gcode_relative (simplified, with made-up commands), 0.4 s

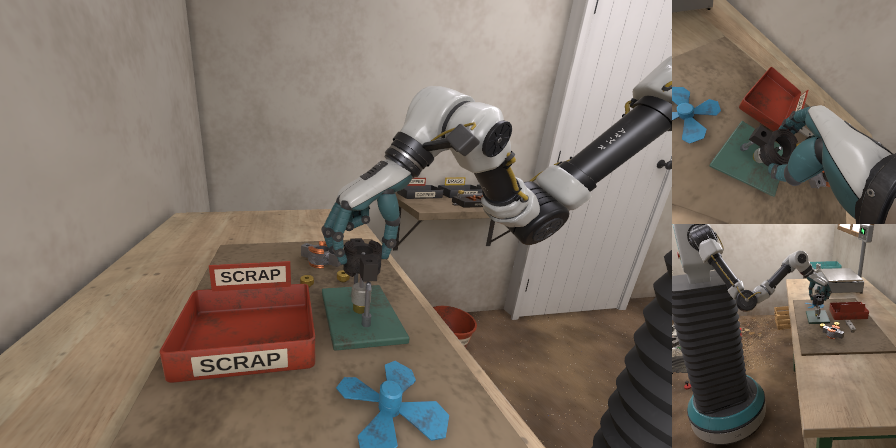R 499 -400 125, -1 0 -100, 92 -39 0, 50, tips 15 14 124, 24 79 126, 6 79 125, -10 41 57, -22 41 52. Base. Camera 759 -69 307, -51 -80 -31, -85 53 2

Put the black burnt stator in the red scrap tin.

G91 G1 X22.7 Y-5.8 Z40.4 A0.0 B0.0 C0.0 S34.9
M100 (ring) 0.3 1.7 -0.5
M100 (little) -0.3 0.8 -1.0
